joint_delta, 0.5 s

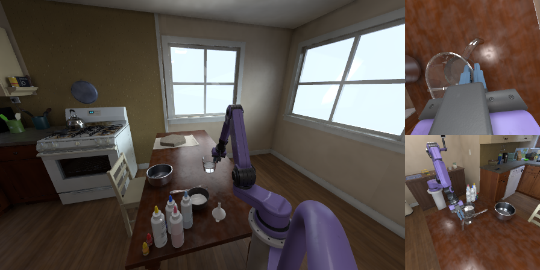R joints 15 38 31 118 44 10 -39, 410 -352 187, 35 -25 -90, -80 -58 -15, 11. Camera 29 460 709, 49 -80 -33, -85 -52 0

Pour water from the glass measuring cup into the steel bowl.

R414455584301163577933489
